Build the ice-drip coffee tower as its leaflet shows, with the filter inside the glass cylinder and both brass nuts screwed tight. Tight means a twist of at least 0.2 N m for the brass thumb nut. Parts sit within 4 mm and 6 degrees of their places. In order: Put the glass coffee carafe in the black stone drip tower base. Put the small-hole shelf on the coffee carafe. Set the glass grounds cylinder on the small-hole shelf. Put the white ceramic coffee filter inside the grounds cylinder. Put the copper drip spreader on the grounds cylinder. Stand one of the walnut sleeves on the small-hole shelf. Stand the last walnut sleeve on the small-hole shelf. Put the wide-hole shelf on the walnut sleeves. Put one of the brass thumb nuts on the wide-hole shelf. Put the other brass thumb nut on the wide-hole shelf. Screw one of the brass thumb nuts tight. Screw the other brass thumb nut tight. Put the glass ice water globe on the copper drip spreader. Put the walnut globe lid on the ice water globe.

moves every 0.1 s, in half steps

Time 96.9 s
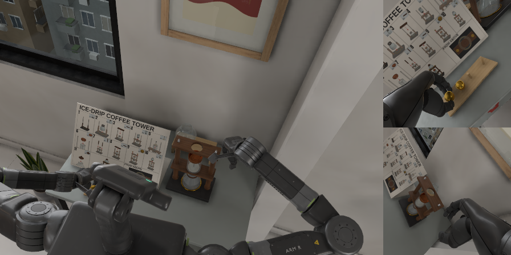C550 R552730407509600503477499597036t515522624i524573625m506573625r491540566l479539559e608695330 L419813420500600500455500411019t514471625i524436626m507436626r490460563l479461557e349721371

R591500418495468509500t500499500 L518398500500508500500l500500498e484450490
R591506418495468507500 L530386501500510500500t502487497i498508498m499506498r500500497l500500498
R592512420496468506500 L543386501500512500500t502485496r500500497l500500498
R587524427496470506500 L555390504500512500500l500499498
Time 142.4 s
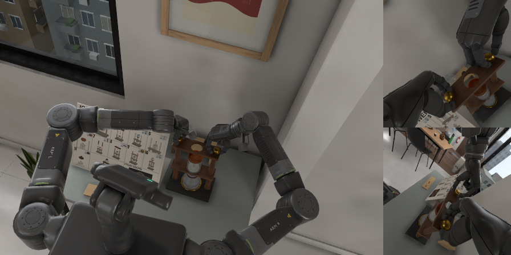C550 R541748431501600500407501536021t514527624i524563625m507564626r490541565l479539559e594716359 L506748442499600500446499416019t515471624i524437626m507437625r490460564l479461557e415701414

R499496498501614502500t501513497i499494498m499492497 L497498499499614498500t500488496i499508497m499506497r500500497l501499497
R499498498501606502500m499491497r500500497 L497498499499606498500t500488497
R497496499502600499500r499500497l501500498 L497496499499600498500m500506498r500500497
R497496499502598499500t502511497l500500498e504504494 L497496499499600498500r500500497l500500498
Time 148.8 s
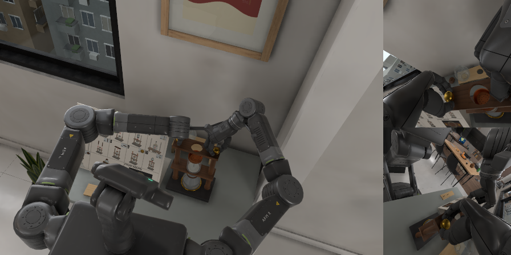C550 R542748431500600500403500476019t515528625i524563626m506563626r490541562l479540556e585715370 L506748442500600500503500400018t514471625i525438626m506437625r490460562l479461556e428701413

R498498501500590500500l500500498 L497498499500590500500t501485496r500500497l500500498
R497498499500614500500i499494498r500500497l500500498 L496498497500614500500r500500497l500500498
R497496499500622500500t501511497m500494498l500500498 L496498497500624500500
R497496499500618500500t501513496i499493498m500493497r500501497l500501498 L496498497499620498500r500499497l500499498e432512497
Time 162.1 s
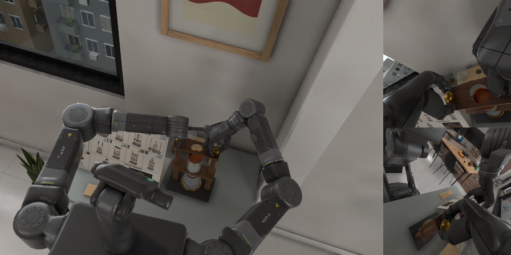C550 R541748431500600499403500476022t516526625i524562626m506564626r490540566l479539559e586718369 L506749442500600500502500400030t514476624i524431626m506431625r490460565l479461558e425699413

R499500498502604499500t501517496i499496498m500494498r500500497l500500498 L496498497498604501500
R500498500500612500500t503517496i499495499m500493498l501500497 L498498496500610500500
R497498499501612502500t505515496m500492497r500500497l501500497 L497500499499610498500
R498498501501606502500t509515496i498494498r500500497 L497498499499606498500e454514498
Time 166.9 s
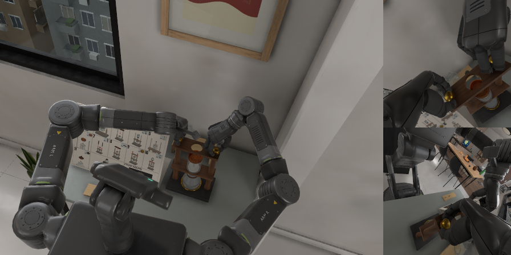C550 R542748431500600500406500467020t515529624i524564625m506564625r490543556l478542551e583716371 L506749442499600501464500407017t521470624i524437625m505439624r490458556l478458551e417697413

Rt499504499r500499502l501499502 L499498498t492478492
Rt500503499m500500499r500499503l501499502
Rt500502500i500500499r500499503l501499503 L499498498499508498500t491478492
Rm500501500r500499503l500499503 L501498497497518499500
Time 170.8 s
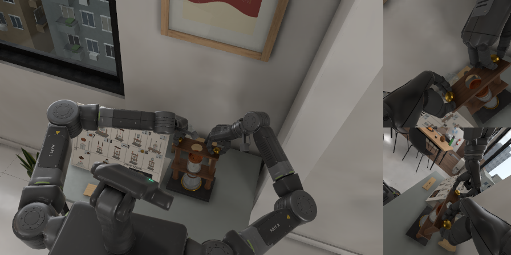C550 R542749431500600499403500525018t516530624i524561625m506565625r490543556l478542551e593718359 L505748442500600501461500408022t517473625i524436626m506436625r490459563l478461557e416696413

Lt499498499l501500501
Lr500500501
Lt500498499
Rt504520493i498495498m500490496
Rt501509498i499498499m500496499 Lt500499500i500501500
Rt500499500i500501500m500501500 Lt500501500i500499500r500500499
Rt500499500 Lm500499500
Rt500499500i500502500m500502500 Lt500502500i500498500m500497500
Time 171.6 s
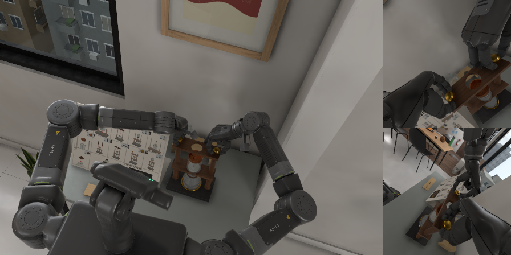C550 R542749431499600499403500525021t515528624i524562625m506566625r490543556l478542551e593718359 L505748443500600500461500408023t516474624i524434626m506437625r490459563l479461558e416696413

Rt500499500i500502500m500502500 Lt500503500i500497500m500496500
Rt500496500i500505500m500505500 Lt500505500i500495500m500494500
Rt500495500i500507500m500507500r500498504l500500503 Lt500502500i500495500m500495500r500500502l500500501
Rr500499504l501498505 Lt499501500i500497500
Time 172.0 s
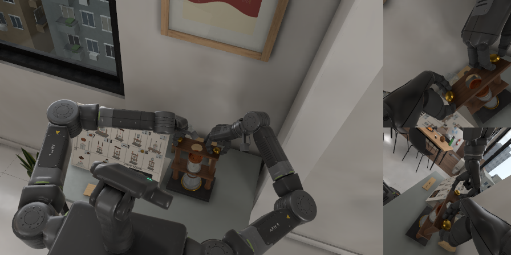C550 R542749431500600499403500525029t515524624i524567625m506570625r490542557l478542552e593718359 L505749443500600500461500408032t516478624i524430626m506431625r490459563l479461558e416696413

Rt500498500m500505500r500497504l500498503 Ll500500502
Ri500501501m500503501r500499505l501498505 Lr500501501l500500501
Ri500501501l500499504 Lr500501501
Rm500500501r500501503
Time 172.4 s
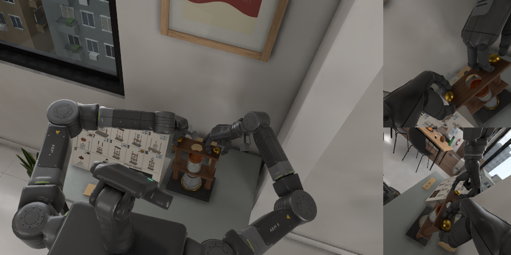C550 R542749431499600499403500525035t515522624i524570625m506574625r490540563l479539558e593718359 L505748442500600500461500408034t515478624i524429626m506429625r490460565l479461559e416696413

Rr500500502
Rr500500502l500500501
Rm500499500
hold
Rm500499500
R497498499500496500500t500503500i500497500m500495500 Lt500499500i499502500
R496498502502484499500 L499498498t500494499i499505499m500503499
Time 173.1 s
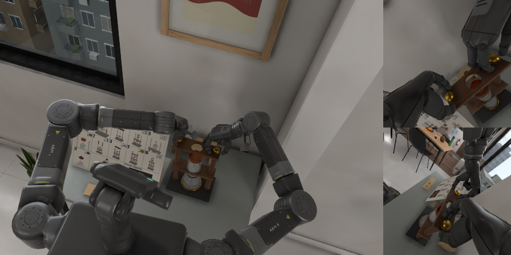C550 R542749431499600499403499524034t515523624i524570626m506573625r490540566l478539559e593718359 L505748442500600500461500408033t515478624i524429626m506429625r490460565l479461559e416696413

R497498504501466497500t499500500i500499500m500498500 L501498497t500499500i500503500m500501500
R497498504501448497500t500505499i500496499m500498499r500500499 L501498497497500499500t500496500i500504500m500505500
R498498501501434497500t501512497i499493498m500495498r500500497l501500497 Lt500499500i500501500m500501500
R497498499500428500500t502519495i499489497m500491497 Lt500492499i499505499m500504499r500500499l500500499
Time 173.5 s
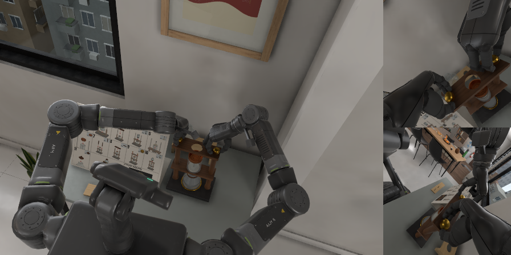C550 R542749432500600500400500496025t515527623i524566625m506568625r490540565l479539559e588718366 L506749442500600499461499408026t515474624i524434626m506433625r490460565l479461559e416697413

R496496497500436500500t502521494i499490497m499491497r500500497 Lt501483495i499509497m500507497r500500497l500500497
R495496498500462500500t501519494r500500497l501500498 Lt502476492i499512496m499510496l501500497
R495496498500484500500t499520494i499489497m500494498l500500498 Lr500500497
Ri498489497r500500497l500500498 Lr500500497l501499498
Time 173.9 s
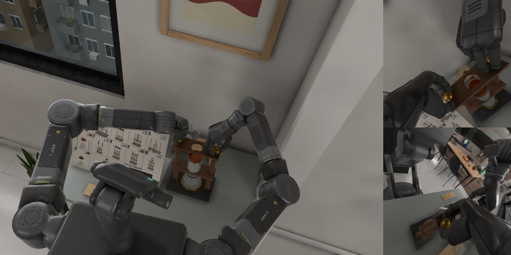C550 R542749432500600500405500467018t518530623i524564624m505564623r491540561l479539556e583716371 L506749442500600499461499408019t515471623i524437625m506436623r491460562l479461556e416697413

Rr499500497l500500498 Lt503479493i498510497m500507498l500500498
Rt498520493m500494498l500501498 Lt503481494i498509497r500500497l500500498
Rr500501498l500501498 L496496502502498499500t503484495i498508498m500505499r500500497l500500498
Lt502487497i499506499m500504499l500499498
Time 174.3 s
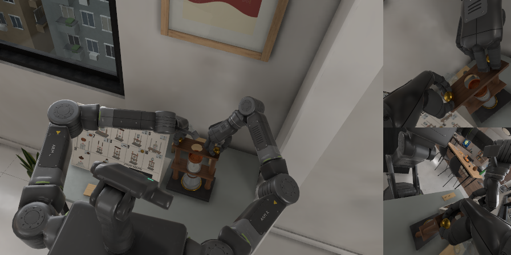C550 R542749432500600500406500467018t518530624i523564625m506564624r490540559l479540553e582716372 L506749442500600499461499408019t514471624i524437625m506436624r491460560l479461554e416697413

R495496498500504500500 Lt502490497i499505499m500502499r499499498l500499498
R495496498500516500500t497520493r499501499l500501498 Lt502492498i499504499m500501499l500499498
R495496498500526500500 Lt502494499i499502499m501500500
R495496498502532499500e523500478 Lt501495499r500498499l500499499
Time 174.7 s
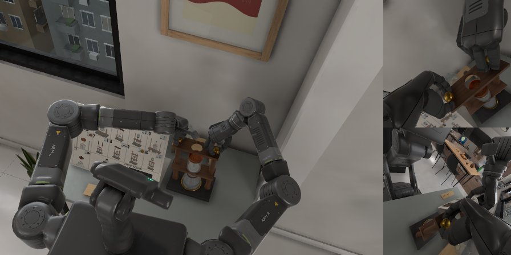C550 R542749432500600500403500475018t517530624i523564625m506564624r490541557l478541551e584717370 L506749442500600500462500408021t515472624i523436625m506436624r490459557l478459552e416697413

R493496499502532499500t498520493i499490497r500501499 Lt502492498i500503499m500501500
R493496499500532500500 Lt502492498
R494496501501532502500 Li500504499
R494496501501532502500 Lt502490498i499505499m500503499
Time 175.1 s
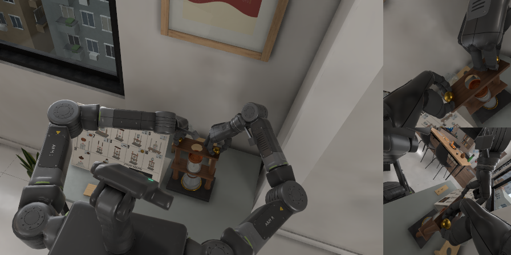C550 R542749431500600500400500494018t513530623i524562624m506565624r490542556l478541551e588717366 L506749442500600500462500408021t515472624i524436625m506435624r490458556l478458551e416697413

R494496501502532499500 Lt502488497i499506499r500499499
R494496501500532500500t504520493m500492497r500501499 Lt501492498i499504499m500502499
R495496503500528500500 Lt501494499m500501500
R495496503501518502500t507521493i498493498 Lt501495499i499503499
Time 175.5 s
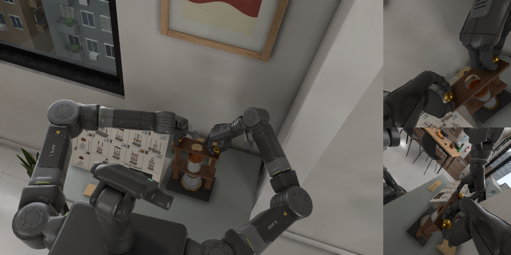C550 R542749431501600500401501513018t510530623i524561624m506565624r490543556l478541551e591718362 L506748442500600500462500408020t515471624i524436625m506435624r490457556l478458551e416697413

Lt501496499m500501500r500500501
Rt510521493 Li499503499l500500501
Lm500500499r500501502
R495496503502504499500
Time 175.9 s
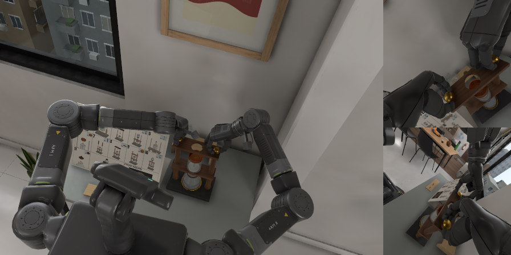C550 R542749431500600500401500516018t511530623i524561624m507565624r490543556l478541551e591718361 L506748442500600500462500408021t515472624i523436625m506435624r490458557l478458552e416697413

R494496501502510499500 Lt501494498m500501499
R494496501500518500500t510522493 Lt502492498i499505499m500502500r499500499
R496498500500518500500 Lt502489497i499506498m500504499
Lt502487497i499507498m500505499r500499499l501500499
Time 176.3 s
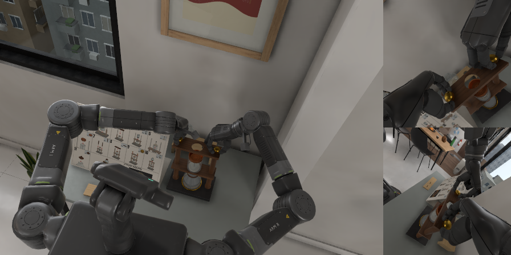C550 R542749431501600500403501524017t515530624i523560624m507565624r490543556l478541551e593718360 L506749442500600500462500408020t516471624i523436625m506436624r490458557l478458552e416697413

Lm500504499r500499499
Lt501488497
L496498500
R497498499500500500500
hold
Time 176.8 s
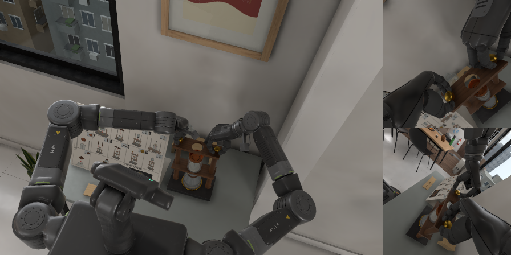C550 R542749431501600500403501524014t519533623i523559624m506565624r490543556l478541551e593718360 L506749442500600500462500408020t516471624i523436625m507436624r490457556l479458551e416697413

Rt498519493i499494498m499487495
hold
Rt496518493
R497498499500500500500
Rt496519493i500496499m500488496
hold
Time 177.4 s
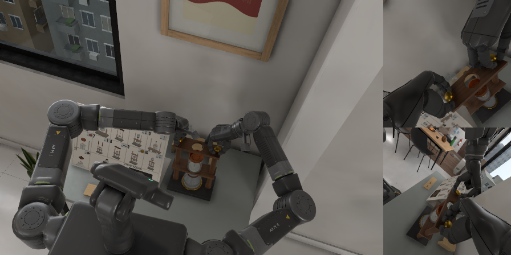C550 R542749431500600500403500523012t520534623i523557624m506565624r490543556l478541551e593718360 L506749442500600500462500408020t516471624i523436625m507436624r490457556l479458551e416697413

hold
Rt497512496i500498499m500492497 Lt500493498i499504499m500502499
Rt500502500i499500500m500498500 Lt500499500i500501500m500501500
Rt500499500i500501500m500501500 Lt500501500i500499500m500499500
Rt500499500i500502500m500502500 Lt500501500i500498500m500498500
Rt500499499i500503500m500502499 Lt500502500i500498500m500497500
Rt499498500i500503500m500503500 Lt500502500i500497500m500497500
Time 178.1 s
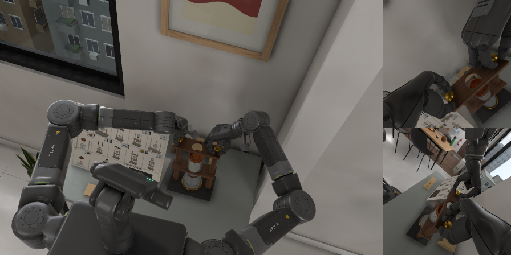C550 R542749431500600500403500523017t520531624i523559624m506567624r490543556l478541551e593718360 L506749442500600500462500408024t516473624i524433625m507434624r490457556l479458551e416697413

Rt498493500i500509501m500505500r500498502l500499501 Lt500503500m500497500
Rt495491501i500509501m500504501r500499504l500499503 Li500498500r500500501l500500501
Ri501508501m501504501r500497505l501498507 Li500498500m500498501r500501502l500500503
Rt497497500i501506501r500499506 Lt499501500m500498501r500503504l500501503
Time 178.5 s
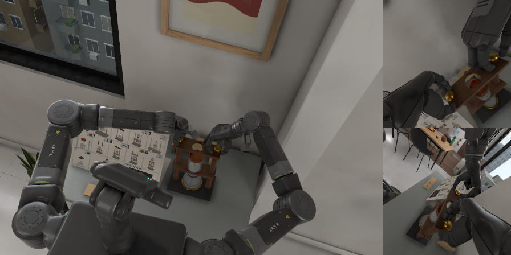C550 R542749431500600500403500524031t517523624i523568624m506571625r490541559l478540554e593718359 L506749442500600500462500408030t516476624i524431625m507431624r490457557l478459552e416697413

Rt499500500i501505501m501502501l500499503 Lt499501500r500501504l501502505
Rm500502501r500500504l500500502 Ll500501503
Ri500503501m500502501r500500502l500500502 Lm500499500r500500502l500500503
Rr500500502 Lr500500502l500500502
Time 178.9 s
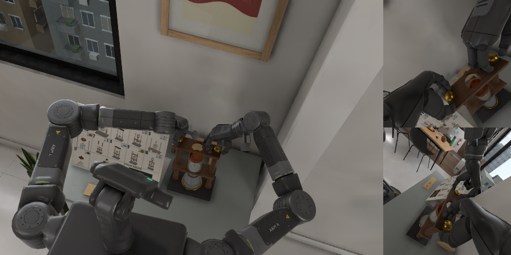C550 R542749431500600500403500524034t516523624i524571625m506572625r490540565l478539559e593718359 L506749442500600500462500408032t515477624i524430625m507430625r490459562l478460557e416697413

Ri500502501r500500502 Lr500500502
Rt499500500 Lr500500502
Lr500500502l500500501
R497500499i500501500m500499500 L497498499500502500500r500501503l501501502
R498500505500516500500i501500500m500498500 L499498498500512500500r500500502l501500501
R497498512500534500500 L501498497500528500500r500501501l501501501
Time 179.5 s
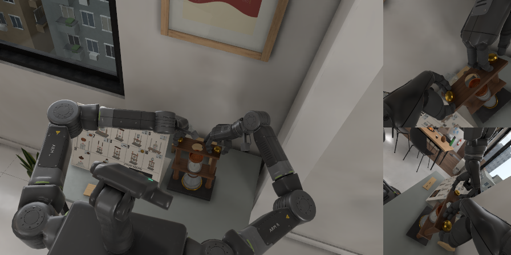C550 R542748432500600500403500526034t515523624i524571626m506572625r490540566l478539559e593718359 L506749442500600500460500408032t515477624i524430625m507429625r490460566l479461560e416697413

R497498512500562500500 L501498497500550500500
R497498508502582499500i499500500m500499500 L501498497500570500500
R498498501502596499500 L497496499500582500500
R499498498502600499500 L496498497500586500500
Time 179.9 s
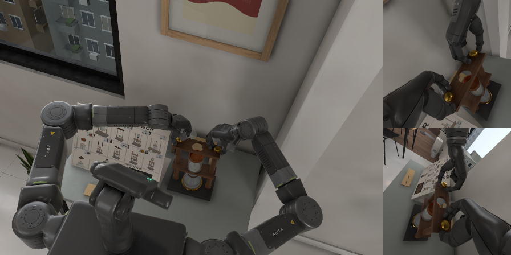C550 R542748434500600500421500561033t515523624i524571626m506570625r490540566l478539559e597718353 L506749442499600500432499426032t515477624i524430625m507429625r490460566l479461560e410699413

R499498498500602500500 L497498499502586499500
R497498499500602500500 L497498499502586499500
R497498499500604500500i500500499 L497498499501574497500e510524502
R496498500502602499500e480496536 L497498499499558498500
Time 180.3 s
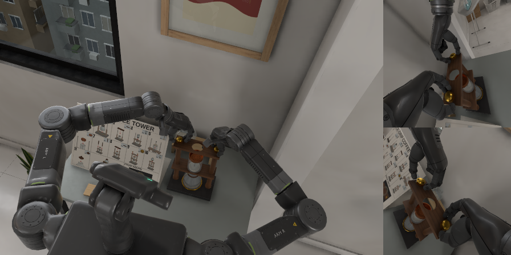C550 R542749433500600499482501598032t515523624i523570625m506570625r490540566l478539559e598717352 L506749442500600500403500478032t515477624i524430625m507429625r490460566l479461560e409704413

R497496499502586499500m500501500 L497498499500534500500
R497496499500564500500 L499496498500516500500
R497496499500536500500i500500501 L498498496
hold
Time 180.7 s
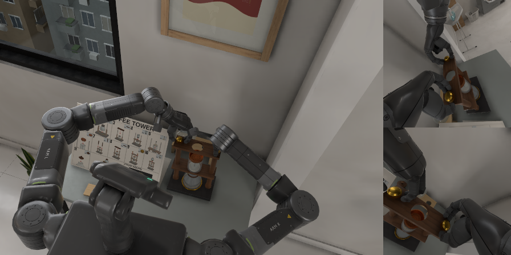C550 R542748434500600500526500597033t515523624i524571625m506571625r490540566l478539559e594717358 L506749442500600500400500493032t515477624i524430625m507429625r490460566l479461560e411705413

hold
hold
R498500496500486500500i500499500m500499500
R498500496500468500500t501506499i500497499m500497499r500500499 Lt500495499i500502499m499503499r500500499l500499499
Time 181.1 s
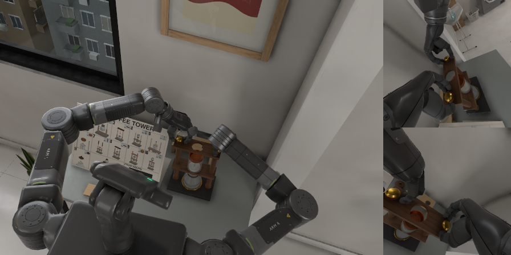C550 R542748434500600500526500597033t515523624i524570626m506571625r490540566l478539559e594717358 L506749442500600500400500493032t515477624i524430625m507429625r490460566l479461560e411705413

R498500496498434501500t500502500i500497500m500498500r500500499 Lt500499500i500502500m500502500r500499500l500499500
R499498498500412500500t500504500i500495500m500495500 Lt500496500i500504500m500505500
R500496500500428500500 Lr500500501
Rt500498500i500495500m500495500r500500501 Li500503500
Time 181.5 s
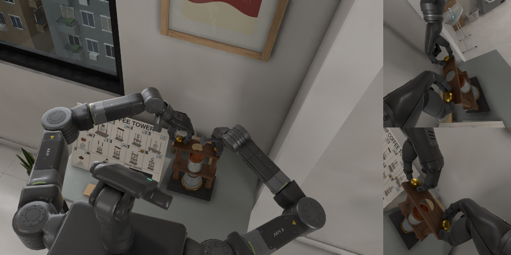C550 R542749433500600500485500599026t515525624i524567625m506567625r490540565l478539559e598717352 L506749442500600500400500493026t515474624i524433625m507433625r490459566l479460560e411705413

Rt500498500i500495500m500495500 Lt500495499i500502499m500502499r500500499l500500499
Ri500495500m500495500 Lt501486497i499506499m499506498r500500497l500500497
Ri500495500m500495500 Lt502478493i499509497m499509496
Ri500494500m500500499 Li499509497m499509496r500500497
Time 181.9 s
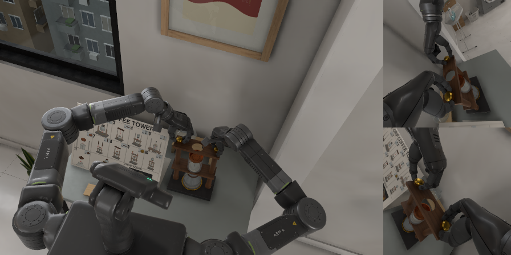C550 R542748434500600500477500597023t515523624i524561626m506562626r490540566l478539559e598717352 L506749442500600500400500493020t515471624i523435625m506436624r490460564l479460558e411705413

Rt500503500i500498499m500498499 Lt502480493i499510497m500510496r500500497l501499498
R498498496500502500500t501512498i499495498m499494498r500500498l501500499 Lt502482495i499509498m500508498l501499498
R498498496500510500500t502521495i498491496m499490496r500500497l501500497 Lt501484495i498508498r500500497l501499498
R498498496500522500500t502517495i498491497 Lt501486496i498507498m500506498r500500497l500500498
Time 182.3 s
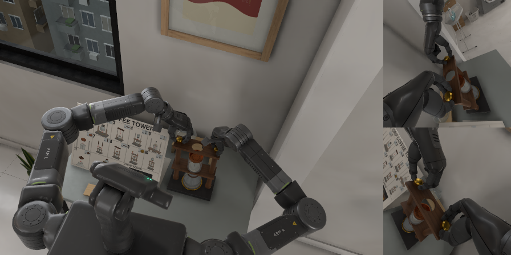C550 R542748434500600500479500598019t515526624i524559625m506561625r490540565l479539558e598717352 L506749442500600500400500493019t515470624i524436625m506437625r490460561l479459555e411705413

R498498496502528499500t502517496i498490497m500490496r500500497e495494509 Lt501490497i499504499m500504498l500500498
R499498498500532500500r500500497l501500498 Lt501493498i500503499m500503499r500499497l500500498
R499498498500532500500t503519495i498489496m500488495l501501498 Lt500495499i500502500m500502500l500499498
R499498498500532500500t505521494i498488496m499487495r500500497l500501498 Lt500497499i500501500m500501500
